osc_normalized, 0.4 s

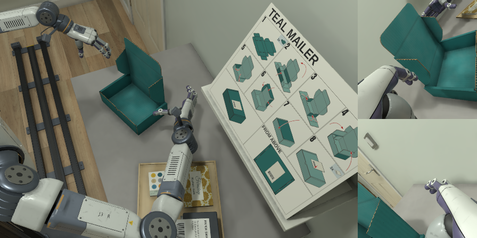R 623 -112 161, -1 94 -34, 100 1 0, 96, tips 15 -36 106, 21 129 107, 4 130 109, -13 130 104, -31 125 83. L 538 249 179, 11 -13 -98, -64 75 -18, 96, tips 15 12 123, 23 -105 124, 6 -106 126, -10 -41 66, -21 -39 60. Base. Camera 170 -659 1096, 37 41 -83, 74 -67 0

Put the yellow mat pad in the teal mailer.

[-0.261, 0.019, 0.028, -0.166, 0.082, 0.214, -1.00, 0.004, 0.075, 0.063, 0.001, -0.088, 0.071, -0.001, -0.089, 0.069, 0.000, -0.075, 0.066, 0.017, -0.072, 0.076, 0.000, 0.000, 0.000, 0.000, 0.000, 0.000, -1.00, 0.000, 0.000, 0.000, 0.000, 0.000, 0.000, 0.000, 0.000, 0.000, 0.000, 0.000, 0.000, 0.000, 0.000, 0.000, 0.000, 0.000, 0.000]
